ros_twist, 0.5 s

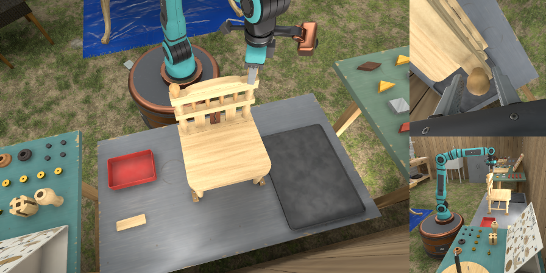R 475 -501 429, 0 0 -100, 0 100 0, 44. Base. Camera 460 -1000 970, -13 45 -88, 98 18 -6

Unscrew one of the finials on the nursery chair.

twist: {linear: {x: 0.000, y: 0.001, z: 0.001}, angular: {x: 0.00, y: 0.00, z: 0.40}}
gripper: {position: 0.000}
cmd_vel: {linear: {x: 0.000, y: 0.000}, angular: {z: 0.000}}
